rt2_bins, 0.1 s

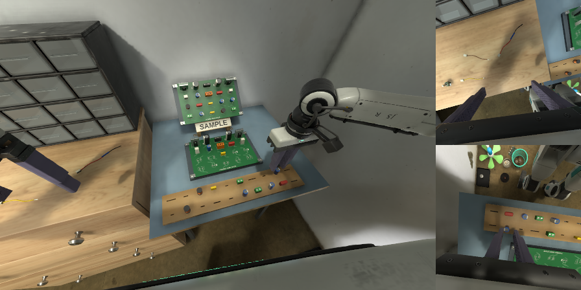R 391 -253 908, 1 0 -100, -12 99 0, 28. L 330 350 1037, 0 0 -100, 0 -100 0, 128. Base. Head -8 49. Camera 147 -11 1330, 65 -9 -75, -14 -99 0

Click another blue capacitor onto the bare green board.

0 127 127 127 128 128 128 200 128 128 128 128 128 128 0 128 128 128 128 128
